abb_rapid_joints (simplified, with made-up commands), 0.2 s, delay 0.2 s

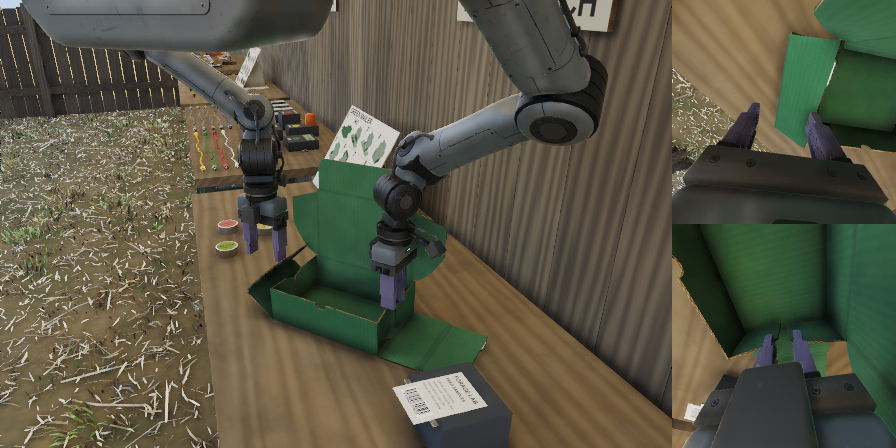R joints 43 26 -91 82 -59 -37 50, 340 -117 79, -2 0 -100, 100 -7 -2, 26. L joints 59 34 -111 96 -52 -29 -37, 334 172 118, 0 -1 -100, -7 -100 1, 66. Torso joints 679. Base. Camera -461 -436 611, 80 44 -40, 48 -88 -2
T_ROB_R: MoveAbsJ [42.6,26.2,-90.6,82.2,-58.8,-36.6,49.6], v10, fine, tool0;
T_ROB_R: g_MoveTo 25.9;
T_ROB_L: MoveAbsJ [59.0,34.4,-110.9,96.2,-52.5,-28.6,-37.3], v10, fine, tool0;
T_ROB_L: g_MoveTo 65.6;
Set_torso [678.6];
Set_base [0.0,0.0,0.0];

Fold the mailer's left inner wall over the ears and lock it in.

T_ROB_R: MoveAbsJ [42.2,26.0,-91.1,81.0,-58.0,-36.3,48.7], v30, fine, tool0;
T_ROB_R: g_MoveTo 27.6;
T_ROB_L: MoveAbsJ [56.7,36.6,-109.8,95.6,-43.9,-23.6,-44.0], v80, fine, tool0;
T_ROB_L: g_MoveTo 82.2;
